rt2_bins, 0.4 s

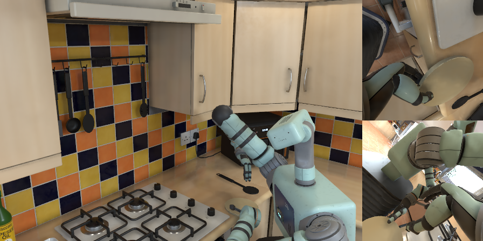R 146 -355 1072, 2 36 -93, 4 93 36, 60, tips 13 3 105, 17 76 106, 3 75 105. L 145 -305 916, -29 -96 0, 0 0 100, 20, tips 13 -24 104, 17 -56 105, 4 -57 105. Camera 505 944 1707, -4 -96 -26, -100 4 0

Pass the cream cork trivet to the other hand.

0 169 165 171 147 121 165 91 128 132 128 128 126 128 128 125 128 127 128 128 128 128 128 224 128 124 128 128 132 128 128 134 128
